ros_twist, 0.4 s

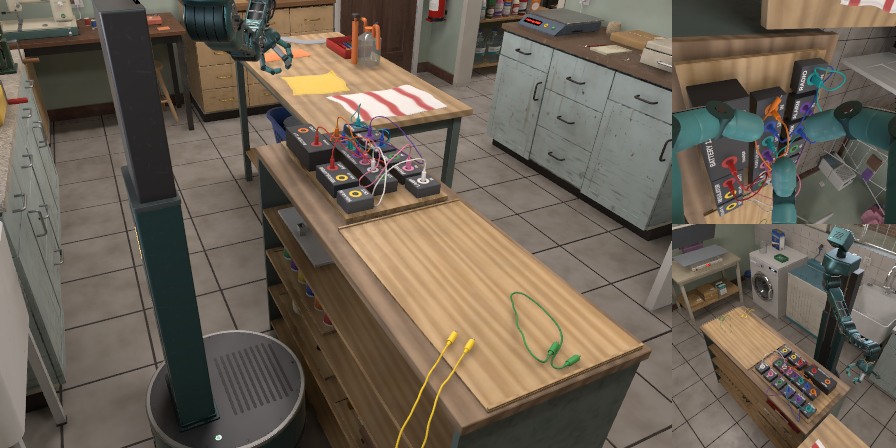R 432 473 1141, 53 -19 -82, 73 -39 56, 34, tips 0 -25 137, 22 13 137, -22 13 137. Base. Camera -215 -1289 1717, 36 76 -54, 91 -42 1

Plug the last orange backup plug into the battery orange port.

twist: {linear: {x: -0.002, y: 0.002, z: -0.001}, angular: {x: 0.00, y: 0.00, z: 0.00}}
gripper: {position: 0.034}
thumb: {thumb_x: 0.000, thumb_y: 0.000, thumb_z: 0.000}
index: {index_x: 0.000, index_y: 0.000, index_z: 0.000}
middle: {middle_x: 0.000, middle_y: 0.000, middle_z: 0.000}
cmd_vel: {linear: {x: 0.005, y: 0.000}, angular: {z: -0.082}}
